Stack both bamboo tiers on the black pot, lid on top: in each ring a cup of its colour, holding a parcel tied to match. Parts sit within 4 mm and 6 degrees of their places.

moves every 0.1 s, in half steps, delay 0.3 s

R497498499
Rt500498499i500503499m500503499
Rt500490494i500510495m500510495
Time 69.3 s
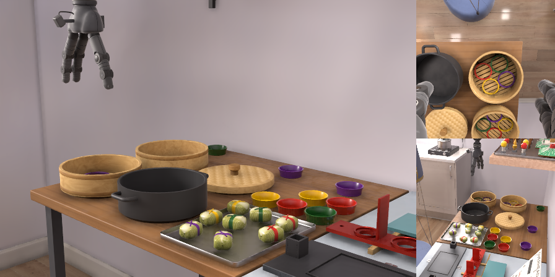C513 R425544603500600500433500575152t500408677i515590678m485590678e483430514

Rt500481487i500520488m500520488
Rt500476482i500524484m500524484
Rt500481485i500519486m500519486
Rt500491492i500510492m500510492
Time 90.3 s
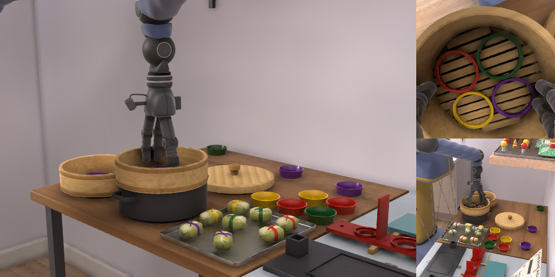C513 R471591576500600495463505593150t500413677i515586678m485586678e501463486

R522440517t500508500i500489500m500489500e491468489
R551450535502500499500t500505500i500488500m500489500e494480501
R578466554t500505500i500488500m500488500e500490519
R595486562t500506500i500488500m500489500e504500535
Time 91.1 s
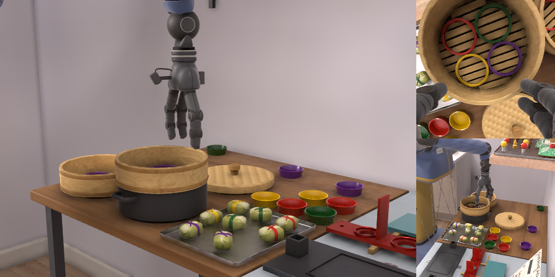C513 R491578589500600496463504593104t500432677i515558678m485559678e500456492

R593536566502506496500t500509500i500488500m500488500
R593540566502508496500t500509500i500488500m500488500
R592540564502508496500t500510500i500488500m500488500e505538576
R592540564502508496500t500511500i500488500m500488500e501538581
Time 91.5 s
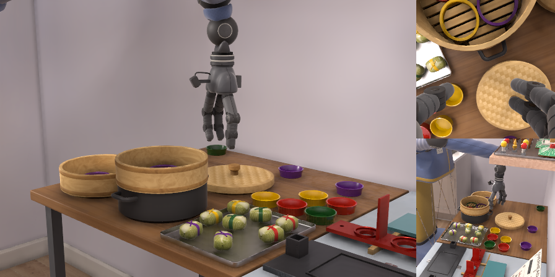C513 R513583604499600497467502594078t500443677i515544678m485544678e502460507

R591540567502508496500t500512500i500488500m500488500e497542590
R590538570502508496500t500512500i500495500m500494500e493548595
R589536568502508496500t500513500i500495500m500495500e488550598
R583534562502508496500t500513500e484554598
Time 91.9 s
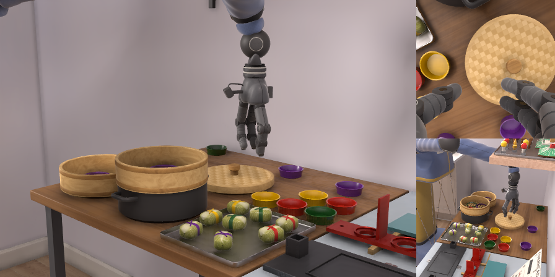C513 R535593618499600498472502596051t500456677i515529678m485530678e502468526

R572526555502506496500t500503499i500496499m500496499e481554593
R549518539502504496500t500510496i500491497m500490497e483544573
R528510523502504496500t500504499i500498499m500498499
R512502509t500510498i500495499m500495499
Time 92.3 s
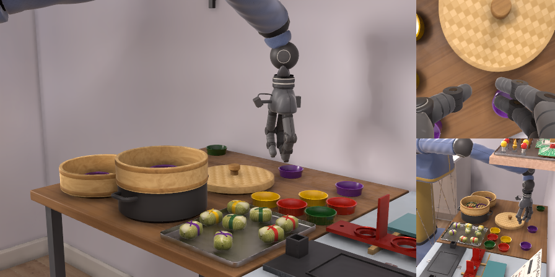C513 R554601633499600499478500598029t500471677i515523678m485523678e498478547

Rt500513496i500492497m500492497
Rt500498501i500503501m500503501
Rt500494503i500507502m500507502
R496500500
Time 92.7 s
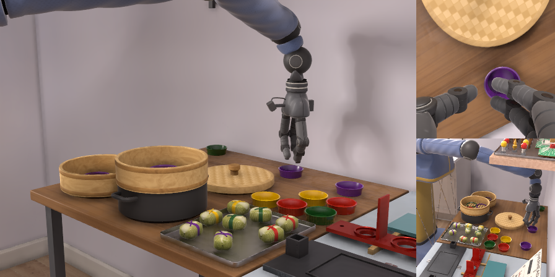C513 R561603637500600500480500598011t500482674i515515676m485515676e497481552

R497510502
R499522503
R499534503498500501500
R497540502t500504500i500497500m500497500
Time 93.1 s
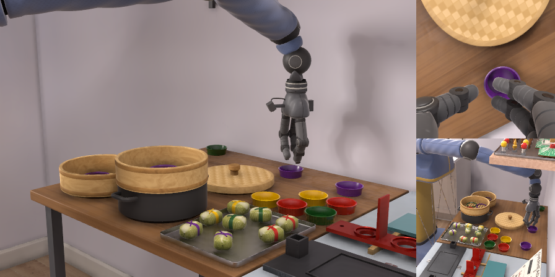C513 R560604637500600500480500598023t500477676i515522678m485522678e497482552

R497534502t500505500i500496500m500496500
R497522499t500505500m500496500
R497510499t500505500i500496500m500496500
Rt500505500i500496500m500496500
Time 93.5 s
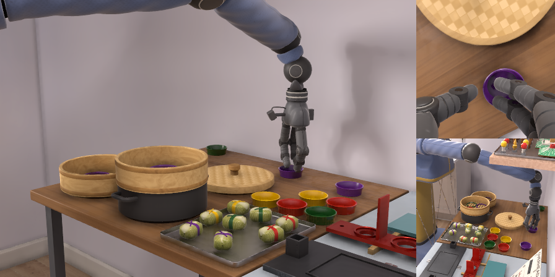C513 R561612638500600499480500598020t500478677i515521678m485521678e497488555

Rt500505500i500496500m500496500
R497498499t500501500i500501500m500496500
Rt500502499i500499500m500499500
Rt500507497i500495498m500496498
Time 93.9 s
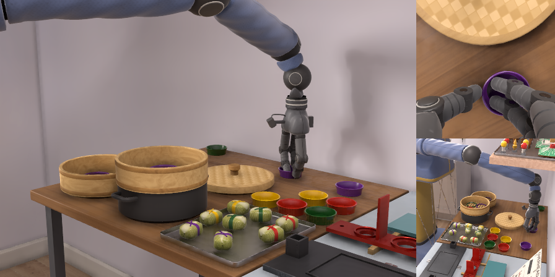C513 R561615638500600500480500598010t500484677i515516678m485516678e497489555

Rt500509497i500493498m500495498
Rt500508497i500494498m500495498
Rt500508497m500494498
R496484500i500494498
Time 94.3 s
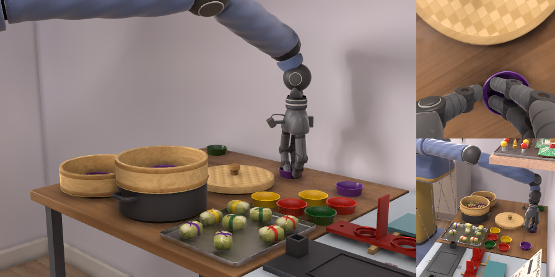C513 R561615638500600500480500598007t500486676i515515678m485515678e497489555

R495466499
R486446488t500508497m500493498
R473434474500502500500i500493498m500492497e510454462
R449436449500506500500t500507497e519448426
R427444427500508500500i500492497m500491497e524454395
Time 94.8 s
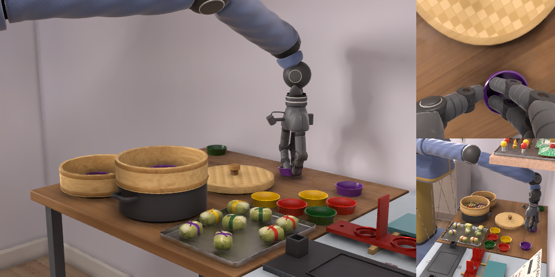C513 R560610637500600500480500598004t500488676i515515677m485515678e498485552

R416448417t500508497e520460386
R413450419499504503500i500491496m500490496e513464392
R408450424m500491496e507470403
R407448425i500492497e502470406
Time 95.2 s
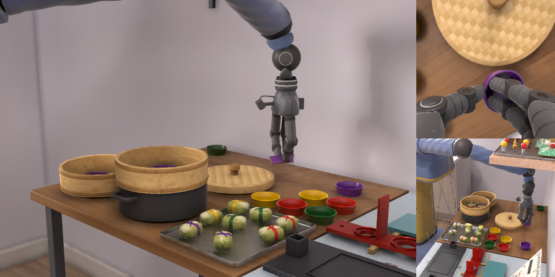C513 R546596623501600500484500599004t500488676i515514678m485514678e502472528

R406446428e498472410
R405444431e495476417
R404444432e493478421
R402448433e490480424
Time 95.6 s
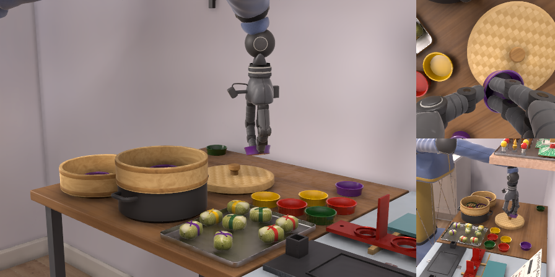C513 R528587608501600501485500599003t500488676i515514678m485514678e502464505

R398452435e489484430
R396458438498502501500e487484435
R389476447497506502500e492494451
R385494459498510504500e494496471
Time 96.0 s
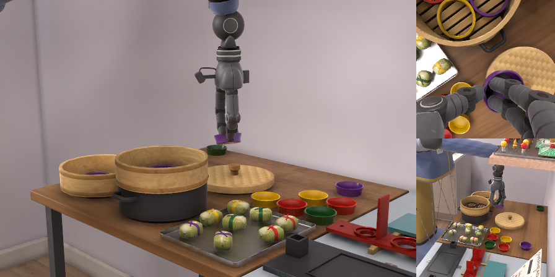C513 R507575593501600501485499599003t500488676i515514678m485514678e500458487

R393516477498514504500e495480499
R407532492499516503500e499486522
R434530502499514503500
R460520503499510503500
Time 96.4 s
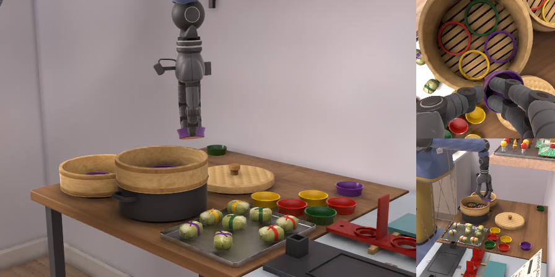C513 R484572582501600501491500600003t500488676i515514678m485514678e498454481

R479510501
hold
hold
hold
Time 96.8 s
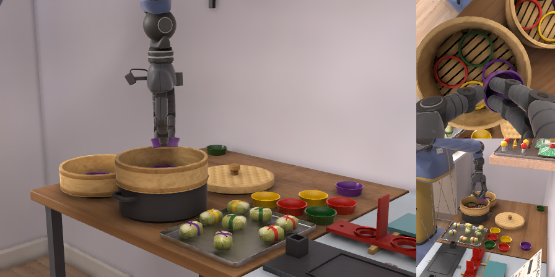C513 R471578582501600500500500600003t500488676i515514678m485514678e499455485

hold
hold
R498510504
R500526507
R499538510
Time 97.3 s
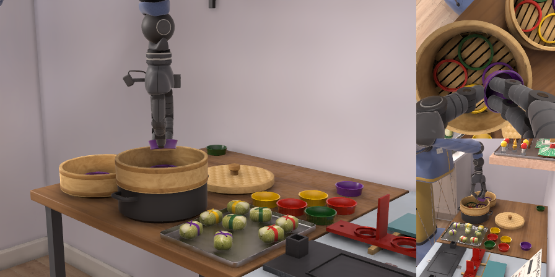C513 R471578582500600500500500600003t500488676i515514678m485514678e499455485

R498544508e509528515
R498538508e507520512
R496528505
R497520499
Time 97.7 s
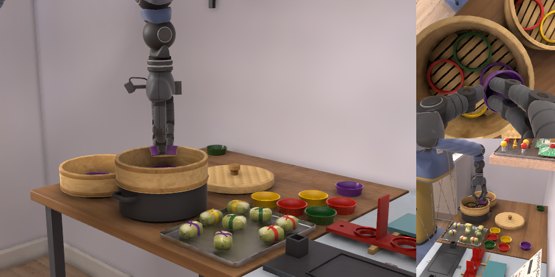C513 R472586584500600500500500600003t500488676i515514678m485514678e501459489

R497518495
R499516494
R499512494t500507497i500494498m500494498
R497506495t500503499i500498500m500498500
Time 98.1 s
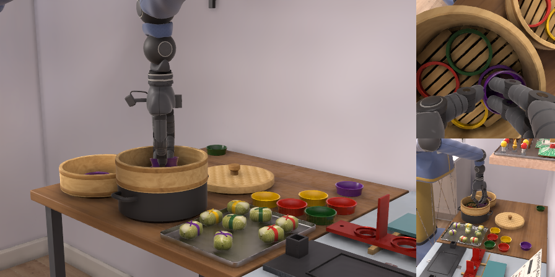C513 R471592584500600500500500600004t500487676i515514677m485513677e501463490

Rt500500499i500501500m500501500
R498500497t500499499i500503500m500502500
R498498497t500498499i500504500m500504500
Rt500497500i500505501m500504500
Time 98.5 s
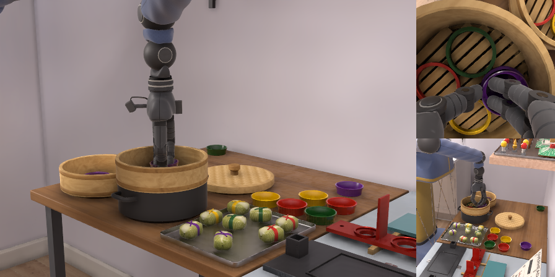C513 R471594583500600501500499600007t500484677i515513677m485514678e502464489

Rt500494500i500508501m500507500
Ri500508501m500505500
Ri500503501m500502501
R497494499i500499500
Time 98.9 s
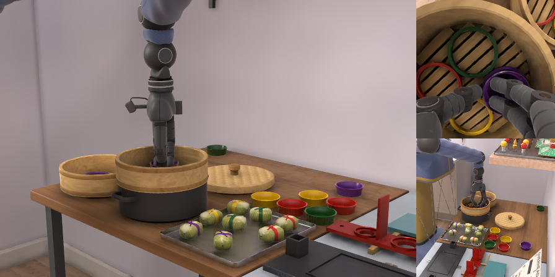C513 R472594582500600500500500600013t500482677i515518677m485518678e502464489

R497484499i500498500m500499500
R497470502
R497448507e491472493
R500432516e488460500
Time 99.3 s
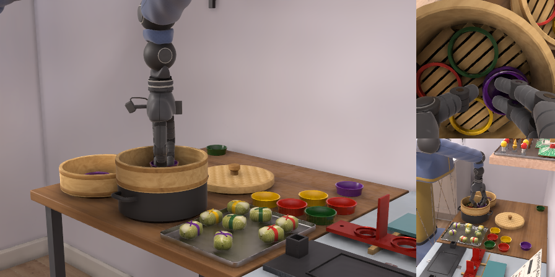C513 R472593582500600500500500600021t500478677i515522678m485521678e501463488

R509434546498498501500
R516450579498496501500
R525472604500494500500
R527494612500494500500t500498500i500501500m500502500e500494598
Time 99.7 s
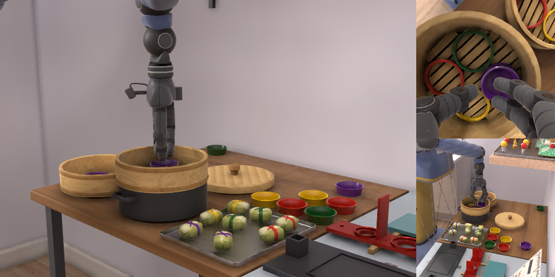C513 R472582585500600500500500600021t500478677i515521678m485521678e500456491

R527510612500496500500e498504606
R527520612501496497500e497512604
R526530610502494499500i500501500e496524600
R527538607502494499500e494532599
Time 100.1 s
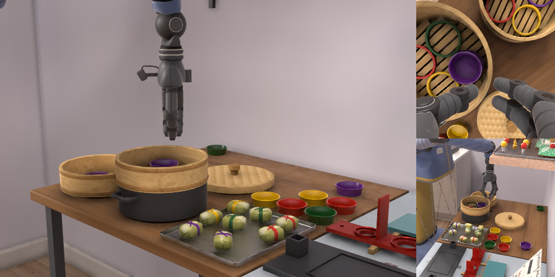C513 R478578608499600499496501600022t500477677i515521678m485521678e499453513

R526544603e491538598
R526548603502496496500e487538596
R527548605e483540596
R527548605503496498500e478544597
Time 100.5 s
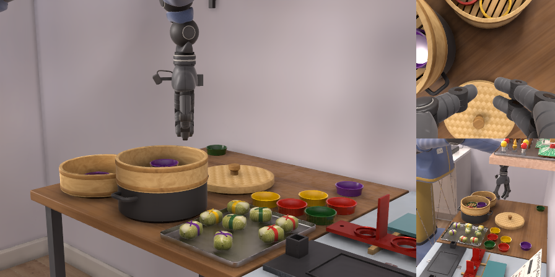C513 R486587635499600498492502600024t500476677i515522678m485522678e497459536

R527544605502496499500
R530542605501496497500
R531532607502496496500
R533524611503494498500
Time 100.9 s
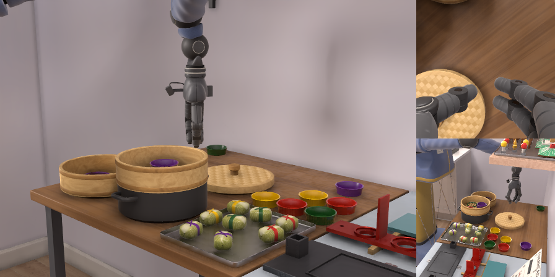C513 R493598658499600498489501599024t500476677i515523678m485522678e492467559

R535514610e438542611
R535508610502496496500e425540617
R531502600502496496500
R529498585502496496500
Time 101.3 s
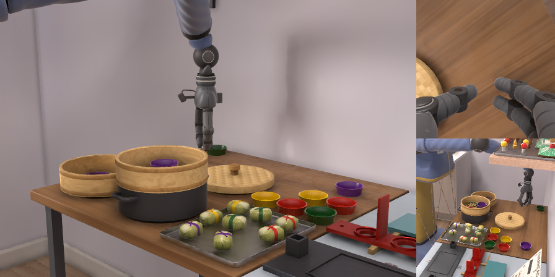C513 R499604680498600499486501599024t500476677i515523678m485522678e481476583

R521496559
R513496537
R506498515
hold
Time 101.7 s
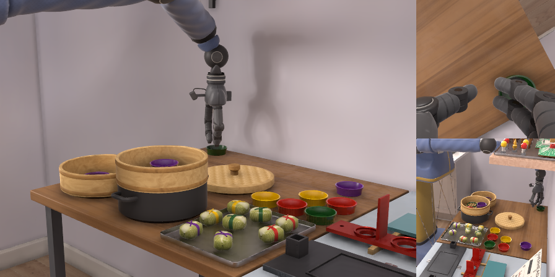C513 R507604702499600499483501599024t500476677i515523678m485522678e465485604

hold
hold
hold
hold
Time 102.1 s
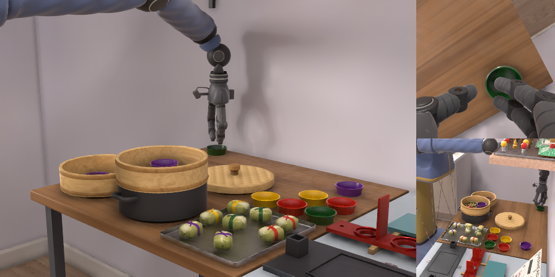C513 R508604704500600500483500599024t500476677i515523678m485522678e462487606

hold
R495498496
hold
hold
hold
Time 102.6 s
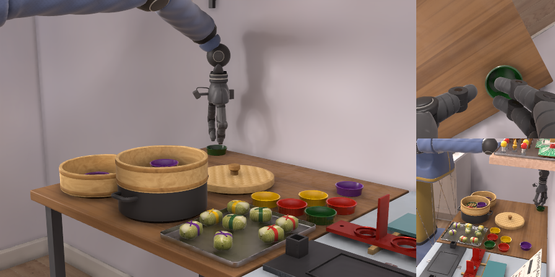C513 R508604704500600500483500599024t500476677i515523678m485522678e463486606

R495508503
R493518504
R493530504
R497536502t500504500i500496500m500496500
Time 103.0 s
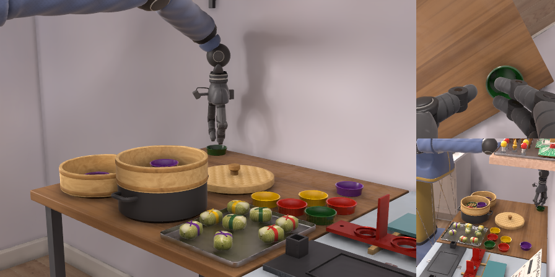C513 R508605704500600500483500599024t500476677i515523678m485522678e462487606

R496532500t500505500i500495500m500495500
R497520499t500505500i500495500
R496510498t500505500i500495500m500495500
R496504498t500505500i500495500m500495500
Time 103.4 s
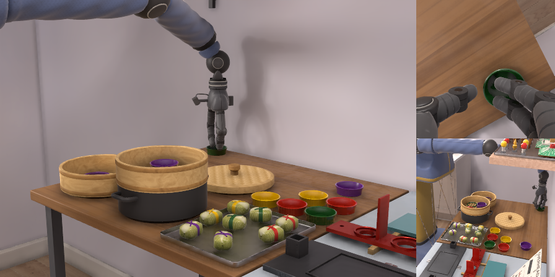C513 R507613705500600500483500599018t500479677i515520678m485520678e461493608

Rt500505500i500495500m500495500
Rt500505500i500495500m500495500
Rt500503499i500498499m500498499
Rt500507496i500495497m500495497
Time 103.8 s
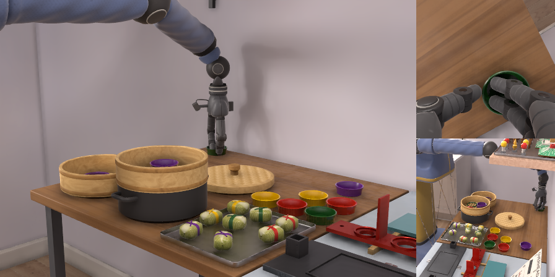C513 R508614705500600500483500599008t500484677i515515679m485515678e461494608

R496500498t500511494i500492496m500492496
hold
Ri500491497m500492497
R496484498500500500500
R495470496500498500500t500510496
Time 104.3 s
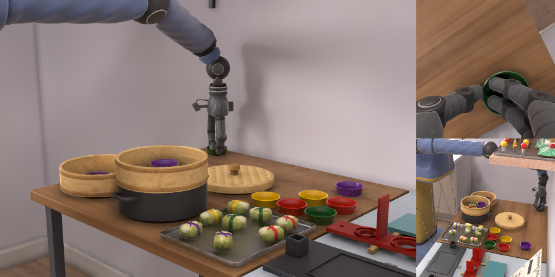C513 R507615705500600500483500599005t500486676i515514678m485514677e461494608

R491456485500496500500
R486452469500492500500e528450469
R481464444500484500500
R472482421498478501500
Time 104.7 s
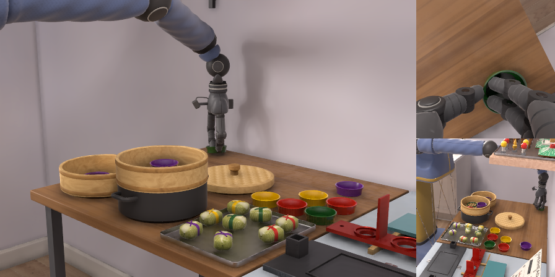C513 R507609704500600500481500598003t500488675i515513678m485514678e464489605

R464490405498472501500
R461482395500468500500e559446404
R460474386499466503500
R461464384499464503500
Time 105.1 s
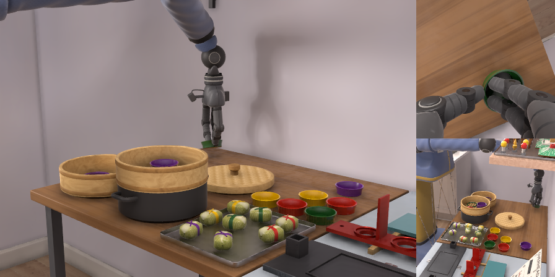C513 R502605691501600500469500595003t500488675i515513678m485514678e478475587

R465452386498462501500
R466450388497462502500e527438408
R469444388497464502500e519436407
R470440390497464502500t500507498i500491496m500491497e516440405
